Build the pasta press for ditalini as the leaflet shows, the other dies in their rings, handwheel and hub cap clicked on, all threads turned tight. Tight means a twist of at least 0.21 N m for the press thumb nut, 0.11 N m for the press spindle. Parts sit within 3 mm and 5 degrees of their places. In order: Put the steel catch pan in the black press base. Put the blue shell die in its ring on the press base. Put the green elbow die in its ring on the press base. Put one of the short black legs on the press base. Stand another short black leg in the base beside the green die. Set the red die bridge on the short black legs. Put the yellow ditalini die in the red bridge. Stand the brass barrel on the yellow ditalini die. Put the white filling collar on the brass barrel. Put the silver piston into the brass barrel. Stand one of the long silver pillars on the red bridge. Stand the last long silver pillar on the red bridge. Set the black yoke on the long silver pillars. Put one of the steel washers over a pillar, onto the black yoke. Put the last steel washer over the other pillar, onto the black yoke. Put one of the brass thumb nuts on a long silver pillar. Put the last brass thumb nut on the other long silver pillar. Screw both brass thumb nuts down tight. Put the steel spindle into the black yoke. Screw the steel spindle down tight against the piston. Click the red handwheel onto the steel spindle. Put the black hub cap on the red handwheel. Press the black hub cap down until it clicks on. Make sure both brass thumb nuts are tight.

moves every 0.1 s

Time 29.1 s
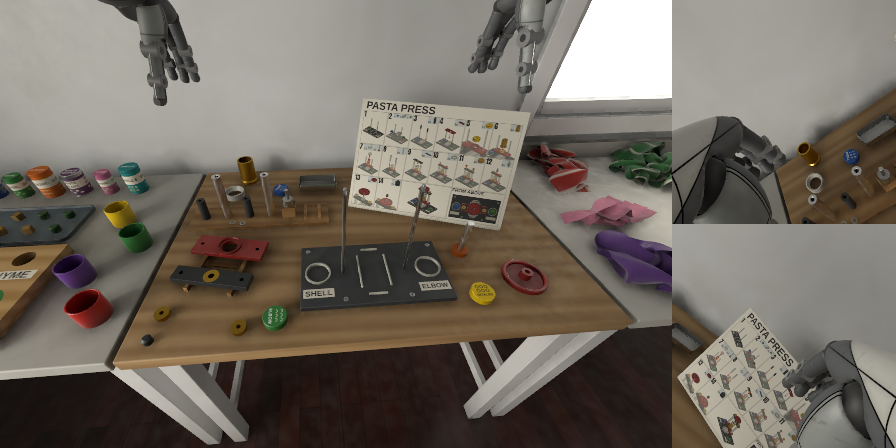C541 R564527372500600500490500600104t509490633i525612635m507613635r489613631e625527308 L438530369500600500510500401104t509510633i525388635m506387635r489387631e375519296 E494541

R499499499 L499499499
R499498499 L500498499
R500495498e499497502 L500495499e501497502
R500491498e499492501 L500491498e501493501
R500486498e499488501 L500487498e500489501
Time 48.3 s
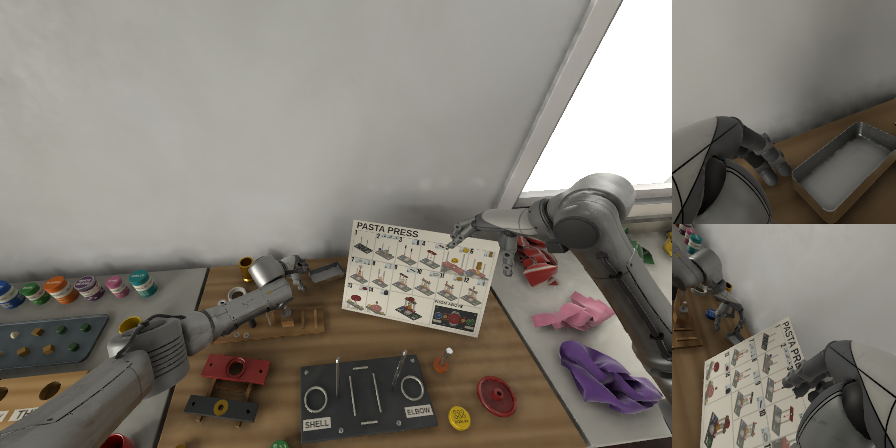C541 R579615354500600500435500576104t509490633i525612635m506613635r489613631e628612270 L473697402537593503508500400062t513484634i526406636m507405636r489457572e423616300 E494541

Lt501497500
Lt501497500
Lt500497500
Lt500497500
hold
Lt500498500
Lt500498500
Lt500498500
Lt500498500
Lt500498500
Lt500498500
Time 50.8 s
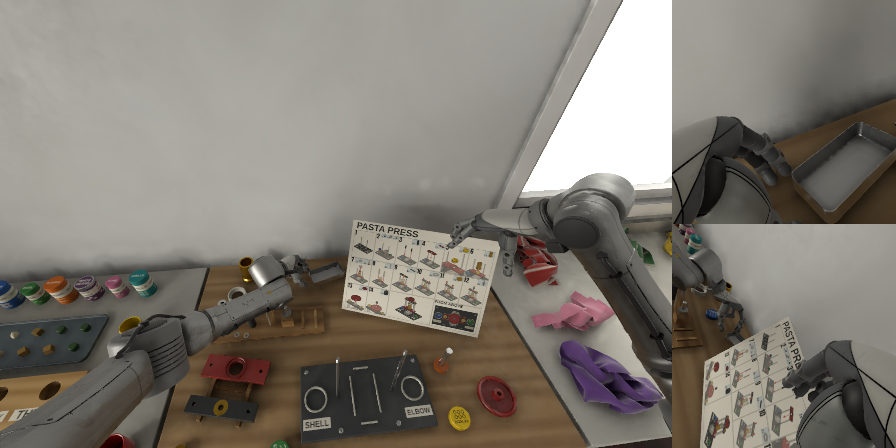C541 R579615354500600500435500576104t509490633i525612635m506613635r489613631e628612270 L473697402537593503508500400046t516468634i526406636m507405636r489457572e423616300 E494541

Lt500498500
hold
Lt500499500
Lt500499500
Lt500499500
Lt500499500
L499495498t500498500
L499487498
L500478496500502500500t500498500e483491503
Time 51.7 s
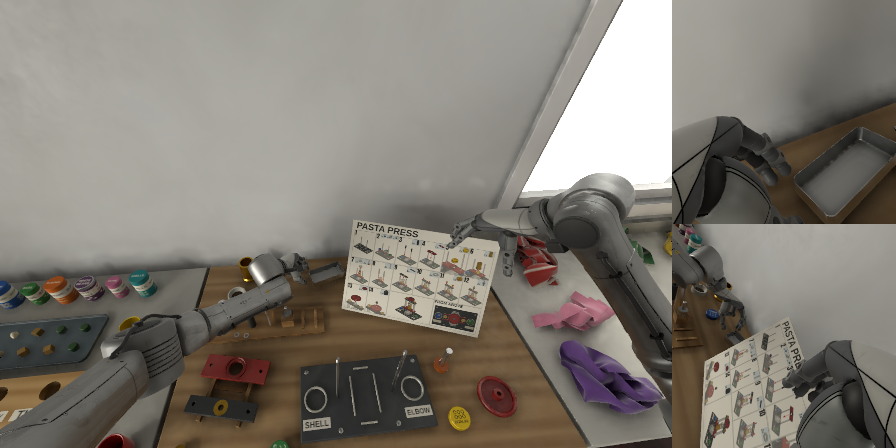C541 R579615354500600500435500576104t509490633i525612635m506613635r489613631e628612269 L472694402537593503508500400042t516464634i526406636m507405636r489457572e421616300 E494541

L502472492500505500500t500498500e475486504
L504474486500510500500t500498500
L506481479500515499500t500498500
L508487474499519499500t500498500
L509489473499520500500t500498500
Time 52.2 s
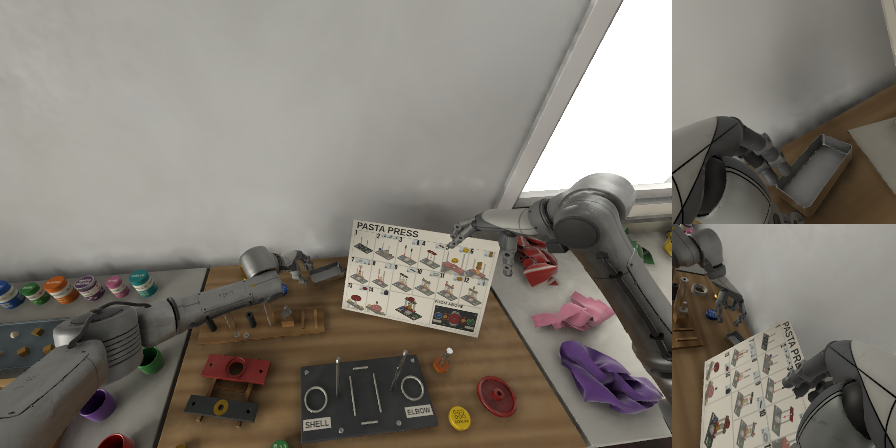C541 R579615354500600500435500576104t509490633i525612635m506613635r489613631e628612270 L476684393537593494484500401039t517461634i526406636m507406636r489457572e406608301 E494541

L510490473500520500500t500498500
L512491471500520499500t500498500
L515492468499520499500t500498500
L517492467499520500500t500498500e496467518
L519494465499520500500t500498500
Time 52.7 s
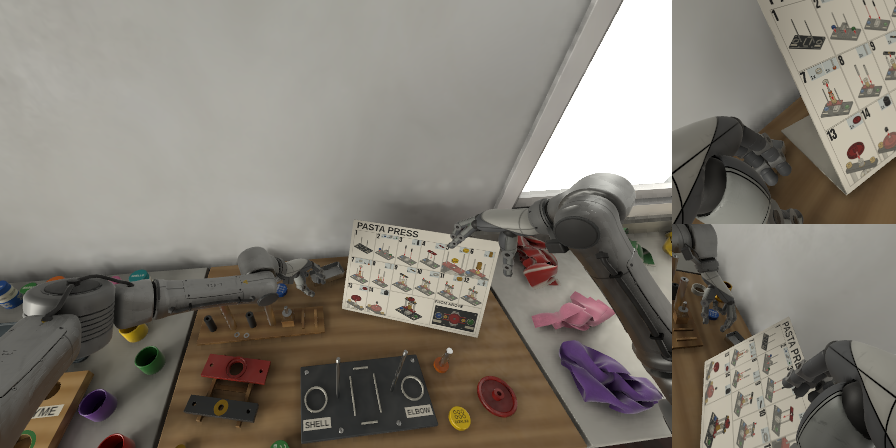C541 R580615354500600500435500576104t509490633i525612635m506613635r489613631e628612270 L483680377532593482450501413037t517459634i526406636m507406636r489457572e399596306 E494541

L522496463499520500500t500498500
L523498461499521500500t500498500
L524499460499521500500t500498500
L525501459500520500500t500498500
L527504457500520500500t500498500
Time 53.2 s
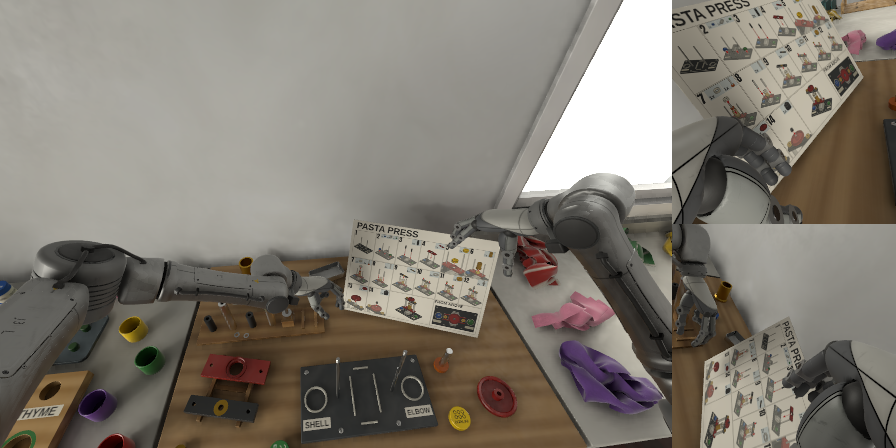C541 R579615354500600500435500576104t509490633i525612635m506613635r489613631e628612269 L495680356523593472422500437034t517456634i526406636m507406636r489457572e403584314 E494541

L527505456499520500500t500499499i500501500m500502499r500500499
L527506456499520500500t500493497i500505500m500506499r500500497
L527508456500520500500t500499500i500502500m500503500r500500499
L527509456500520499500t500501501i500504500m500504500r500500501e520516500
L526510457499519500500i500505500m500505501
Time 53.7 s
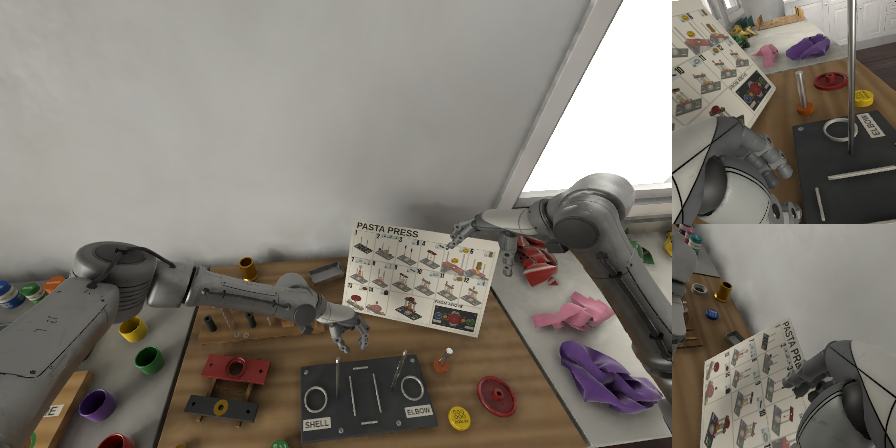C541 R579615354500600500435500576104t509490633i525612635m506613635r489613631e628612270 L509685333512593465405501470027t518454634i526410636m507411635r489457571e413587316 E494541

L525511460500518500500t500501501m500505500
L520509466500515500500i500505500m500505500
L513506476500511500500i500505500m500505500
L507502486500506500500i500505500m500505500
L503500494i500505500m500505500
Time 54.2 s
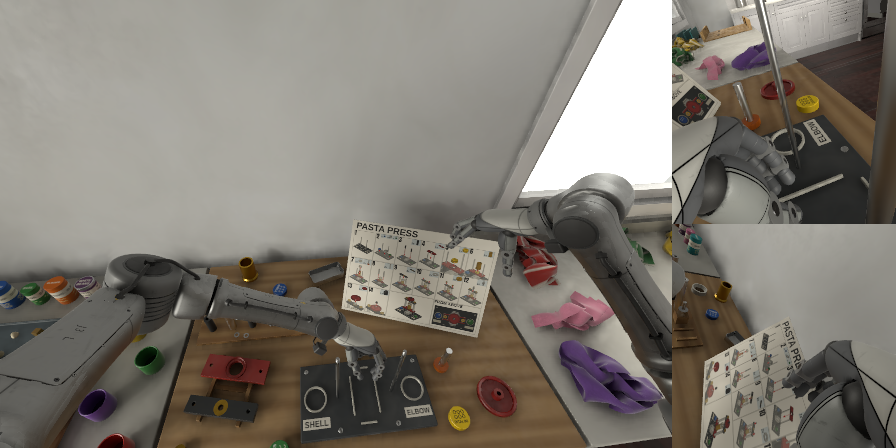C541 R579615354500600500435500576104t509490633i525612635m506613635r489613631e628612270 L517689321504593463401500490019t518454635i526418636m507419635r489456572e421593316 E494541

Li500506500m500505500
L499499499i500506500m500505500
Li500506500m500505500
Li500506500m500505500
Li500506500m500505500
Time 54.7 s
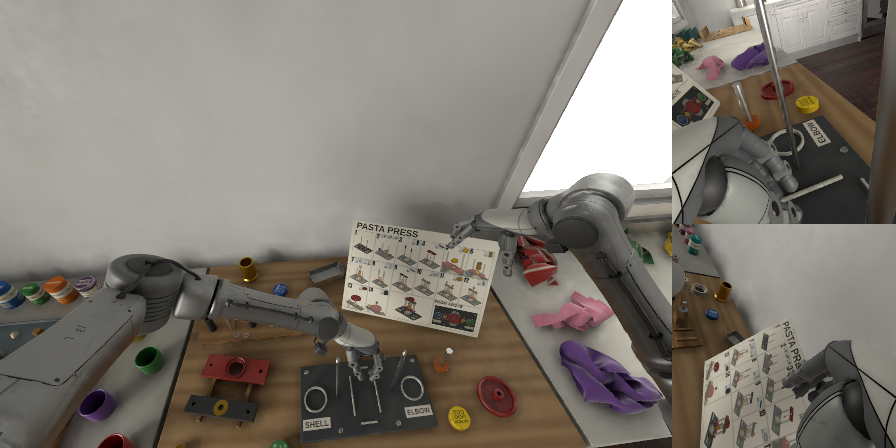C541 R579615354500600500435500576104t509490633i525612635m506613635r489613631e628612270 L517689321504593463401500490011t518454635i526428636m507427635r489456572e421593316 E494541

Li500506500m500505500
Li500506500m500505500
Li500506500m500505500
L499499499t499508500m500506500
L497495503500498500500t498512500i500499500m500501500
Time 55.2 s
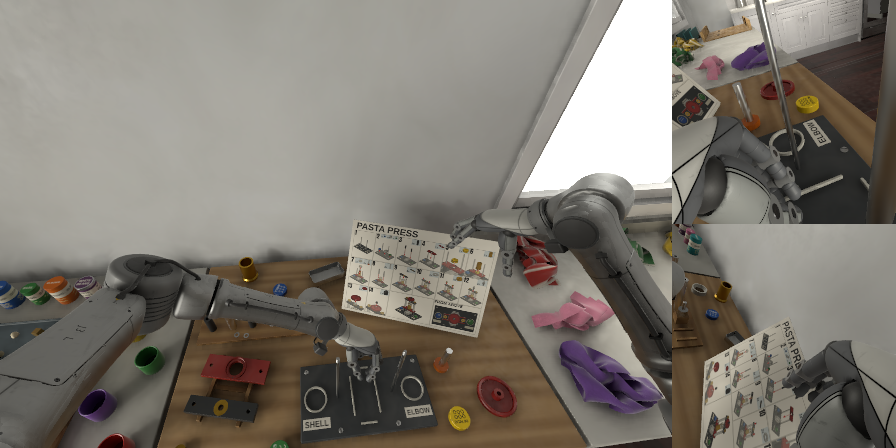C541 R579615354500600500435500576104t509490633i525612635m506613635r489613631e628612270 L517689321504593463401500489006t517458635i526436636m507435636r489456572e421593316 E494541

L494491510500495500500t498514500i500494500m500495500e495491503
L490483519500490500500t498512500i500491500m500491500e489483505
L486477527500485500500t498511500i500489500m500489500e484477506
L483476531500482500500t498511499i500489500m500489500e482476505
L484478531500481500500t498511499i500489500m500489500e483479503
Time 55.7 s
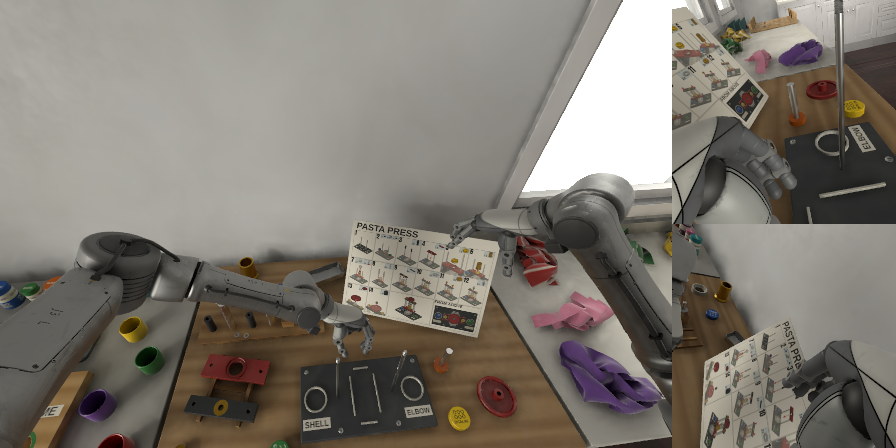C541 R579615354500600500435500576104t509490633i525612635m506613635r489613631e628612270 L511679334512593465406500466039t514477634i526421636m507421636r489456572e414584318 E494541

L486482528500481499500t498511500i500489500m500489500
L488485526500482499500t498511500i500489500m500489500
L489488524500482500500t498510500i500490500m500490500
L489490524500481500500m500494500
L488491525501480500500
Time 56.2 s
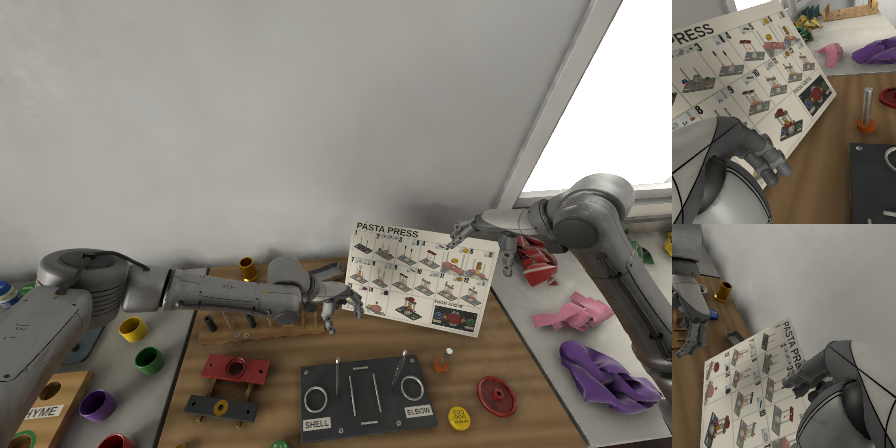C541 R579615354499600500435500576104t509490633i525612635m506613635r489613631e628612270 L506672349524593471423499436068t512491634i526407636m507407636r489456572e404587313 E494541

L487492526501481500500
L487494527501481499500
L488496528500481499500
L487498528500481500500
L486499527501481500500
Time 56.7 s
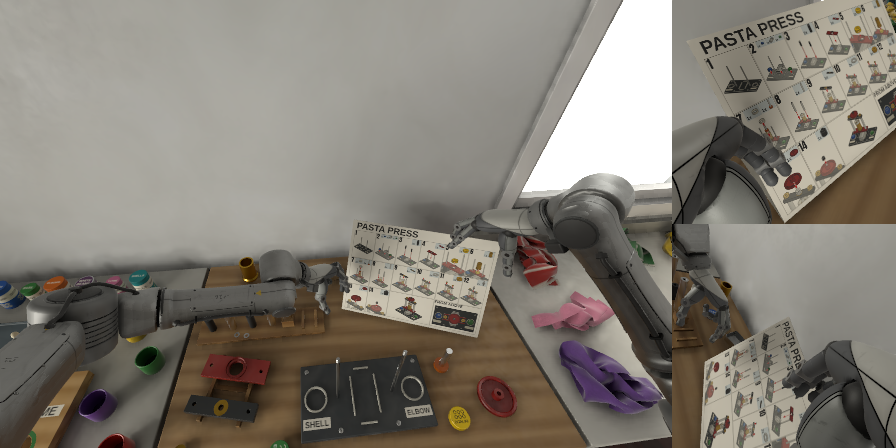C541 R579615354500600500435500576104t509490633i525612635m506613635r489613631e628612269 L500670365533593481450500413069t512492634i526406636m507406636r489456572e400599305 E494541

L485502525501481500500
L484505524500481500500
L484507523500482500500
L486507520501483500500e510516493
L489506514501487500500e509512495
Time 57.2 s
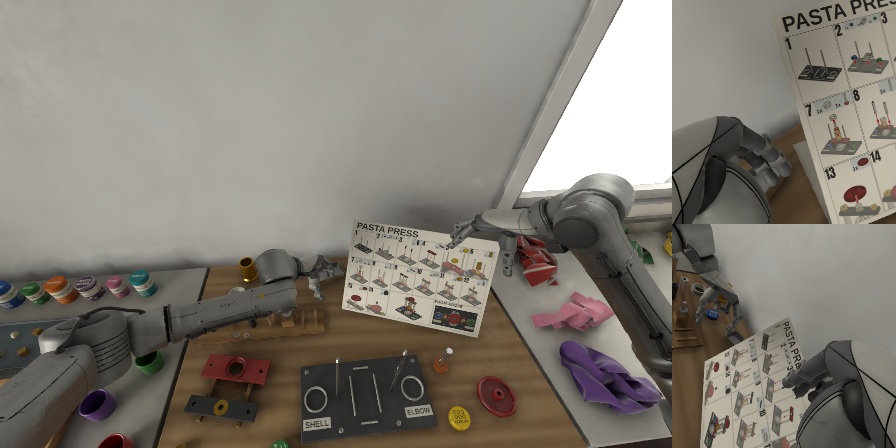C541 R579615354500600500435500576104t509490633i525612635m506613635r489613631e628612270 L492673379537592493480500402069t512492634i526406636m507406636r489456572e403608299 E494541

L493504508500492500500
L496502503500496501500
hold
hold
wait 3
L500499499
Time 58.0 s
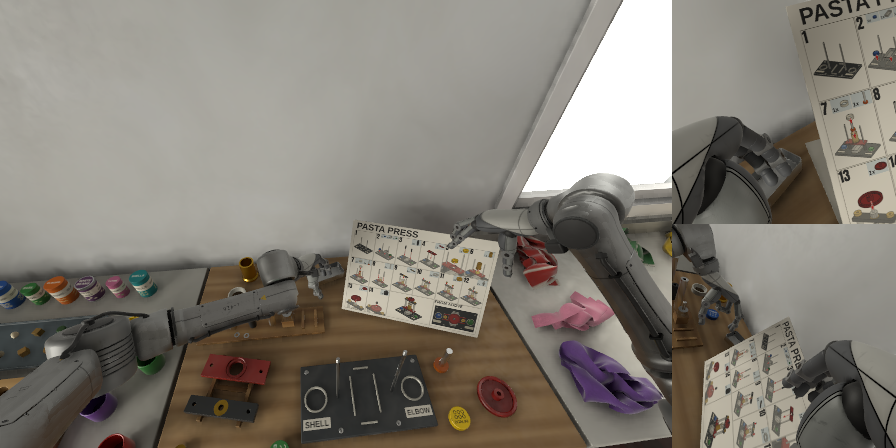C541 R579615354500600500435500576104t509490633i525612635m506613635r489613631e628612270 L491674380537593494486500401069t512492634i526406636m507406636r489456572e404611298 E494541

hold
L500499499
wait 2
R499501499 L499501499
R499507499e499508503 L499507499e501509501
R499515498e500517503 L499516498e501518501
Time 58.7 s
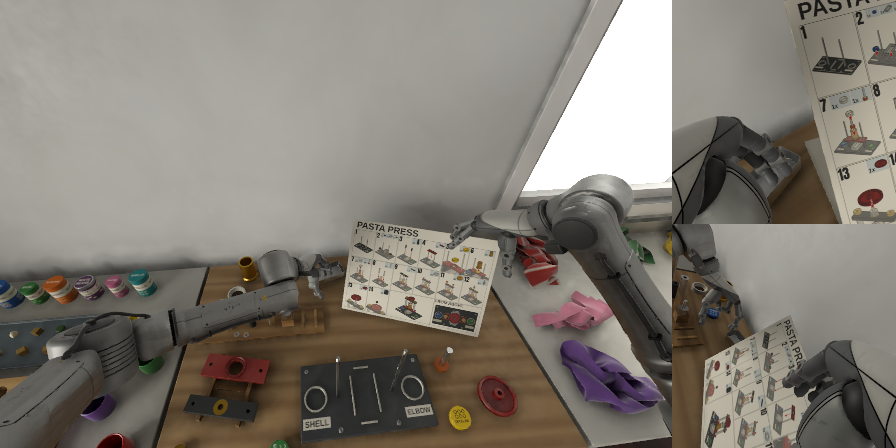C541 R579616354500600500435500576104t509490633i525612635m506613635r489613631e628611270 L491674381537593494485500401069t512492634i526406636m507406636r489456572e405610298 E494541

R499522499e499523502 L499523498e501523500
R499526499e498524500 L499526499e503523500
R499524499e498523500 L500524499e503523500
R499521498e499521501 L499521499e502522500
R499518498e499520502 L499519499e501520501
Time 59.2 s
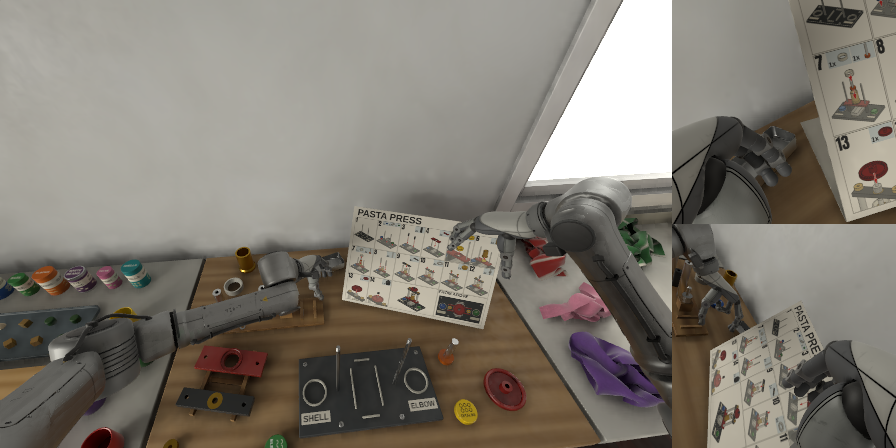C541 R579617354500600500435500576104t509490633i525612635m506613635r489613631e628612269 L491675381537593494485500401069t512492634i526406636m507406636r489456572e405611298 E494541

R499518498e499520503 L499518499e501519502
R499513499e500518506 L499513499e499517503
Re500510506 L499506499e499510502
Le500502502
hold
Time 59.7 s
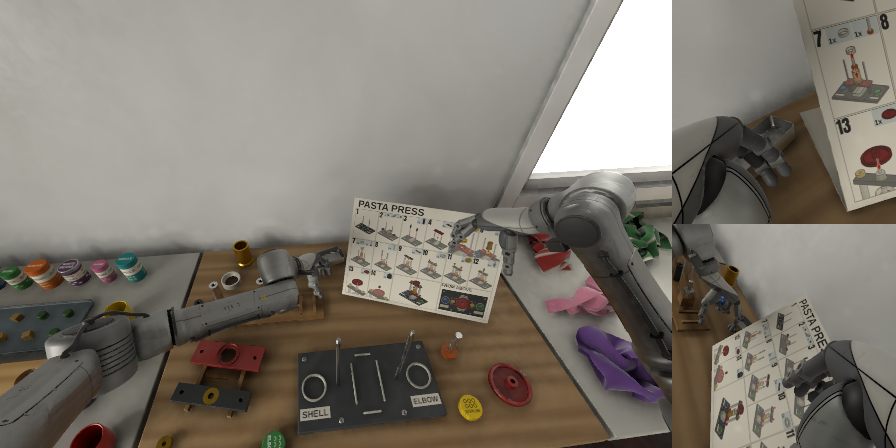C541 R579615354500600500434500576104t509490633i525612635m506613635r489613631e628612270 L491673380537593494486500401069t512492634i526406636m507406636r489456572e404611298 E494541

R499500498
hold
L499498500
L498492503500496500500
L495487508500491500500
